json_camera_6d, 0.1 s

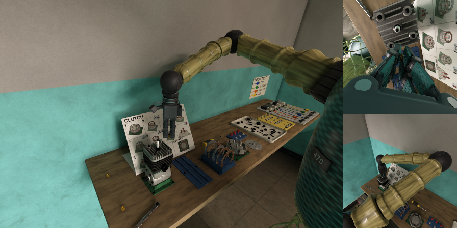R -11 85 716, -4 91 42, -3 -42 91, 8. Base. Camera 642, 4 -91 -41
{"arm": {"position": [-0.011, 0.085, 0.716], "rotation": [-0.999, -0.024, -0.048, -0.033, -0.423, 0.906], "gripper": 0.008}, "base": [0.000, 0.000, 0.000]}

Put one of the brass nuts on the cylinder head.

{"arm": {"position": [-0.046, 0.081, 0.665], "rotation": [-0.920, 0.123, -0.372, -0.389, -0.396, 0.832], "gripper": 0.000}, "base": [0.000, 0.000, 0.000]}
